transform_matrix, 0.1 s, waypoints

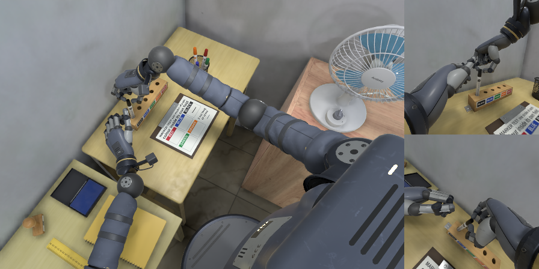R 676 -79 130, -3 17 -98, 84 54 6, 6, tips 17 33 107, 18 62 109, 6 45 63, -10 43 56, -22 42 50. L 619 -35 103, 46 -70 -54, -83 -13 -54, 0, tips 65 -96 79, 23 -69 99, 5 -72 105, -12 -67 99, -31 -60 85. Base. Camera 192 112 869, 28 -34 -90, -72 -70 4
right matrix: -0.539 0.842 -0.033 0.676 0.827 0.536 0.171 -0.079 0.162 0.065 -0.985 0.130; gripper: 0.006; thumb: 0.017 0.033 0.107; index: 0.018 0.062 0.109; middle: 0.006 0.045 0.063; ring: -0.010 0.043 0.056; little: -0.022 0.042 0.050
left matrix: -0.314 -0.830 0.461 0.619 -0.698 -0.128 -0.705 -0.035 0.644 -0.543 -0.539 0.103; gripper: 0.000; thumb: 0.065 -0.096 0.079; index: 0.023 -0.069 0.099; middle: 0.005 -0.072 0.105; ring: -0.012 -0.067 0.099; little: -0.031 -0.060 0.085
base: 0.000 0.000 0.000

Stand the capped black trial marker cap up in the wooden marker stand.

right matrix: -0.467 0.884 0.008 0.675 0.876 0.461 0.144 -0.115 0.124 0.074 -0.990 0.142; gripper: 0.020; thumb: 0.017 0.022 0.106; index: 0.017 0.071 0.108; middle: 0.006 0.043 0.069; ring: -0.010 0.042 0.059; little: -0.022 0.041 0.054
left matrix: -0.314 -0.830 0.462 0.618 -0.698 -0.128 -0.704 -0.036 0.643 -0.544 -0.539 0.104; thumb: 0.064 -0.096 0.080; index: 0.023 -0.070 0.099; ring: -0.013 -0.067 0.100
base: 0.000 0.000 0.001
